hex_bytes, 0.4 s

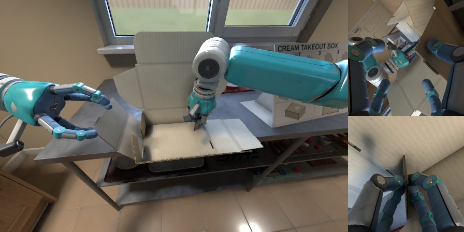R 86 271 317, 3 97 24, -21 -23 95, 1, tips 0 -7 122, 7 0 122, 0 7 122, -8 0 123. L -161 160 192, 87 47 11, -47 88 -6, 77, tips 0 46 123, 45 0 123, 0 -44 123, -45 0 123. Base. Head -7 39. Camera 324, 0 63 78, 100 0 0

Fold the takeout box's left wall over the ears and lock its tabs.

7FB8057E5800800800FFF80080080080080080080080080080080080073B6689868558085B68E68007917F676B8007EE8008957EE8968007EE800800800800800
